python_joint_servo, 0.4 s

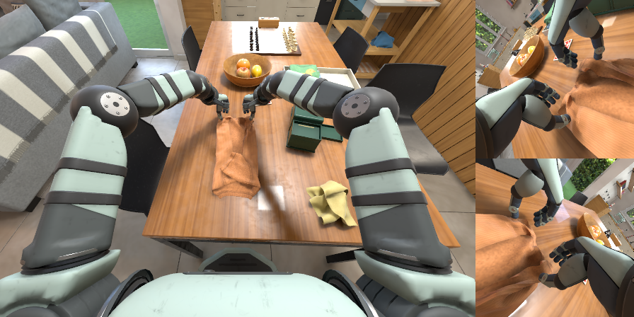R joints 112 4 41 57 24 -21 -38, 682 -44 798, -3 6 -100, 92 40 0, 34, tips 13 16 104, 18 62 106, 3 63 105, -11 63 102. L joints 113 6 39 58 23 -21 -36, 684 61 798, -4 -6 -100, -93 37 1, 34, tips 13 -16 104, 18 -63 105, 3 -63 105, -11 -63 102. Torso joints 555. Base. Head 0 55. Camera 128 0 1277, 57 0 -82, 0 -100 0
right.servo_j([1.959, 0.074, 0.711, 0.990, 0.419, -0.370, -0.657])
right.gripper.move(0.034)
right.move_thumb(0.013, 0.016, 0.104)
right.move_index(0.018, 0.062, 0.106)
right.move_middle(0.003, 0.063, 0.105)
right.move_ring(-0.011, 0.063, 0.102)
left.servo_j([1.975, 0.097, 0.679, 1.014, 0.407, -0.368, -0.632])
left.gripper.move(0.034)
left.move_thumb(0.013, -0.016, 0.104)
left.move_index(0.018, -0.063, 0.105)
left.move_middle(0.003, -0.063, 0.105)
left.move_ring(-0.011, -0.063, 0.102)
torso.move(0.555)
base.move(0.000, 0.000, 0.000)
head.move(0.002, 0.961)

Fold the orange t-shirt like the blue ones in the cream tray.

right.servo_j([1.956, 0.073, 0.711, 0.993, 0.418, -0.363, -0.655])
right.move_index(0.018, 0.062, 0.105)
right.move_middle(0.003, 0.063, 0.106)
left.servo_j([1.970, 0.098, 0.677, 1.012, 0.403, -0.366, -0.634])
